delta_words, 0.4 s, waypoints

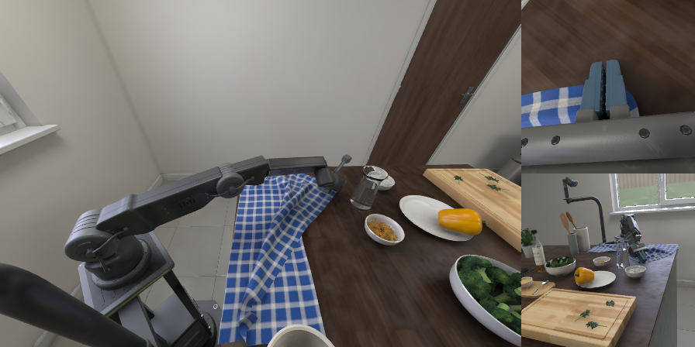R 313 468 570, 54 60 59, 74 0 -67, 2. Camera 492, 0 59 81, 100 0 0

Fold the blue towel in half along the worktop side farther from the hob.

R left 4 up 5 away 3 tipaway 0 open 3
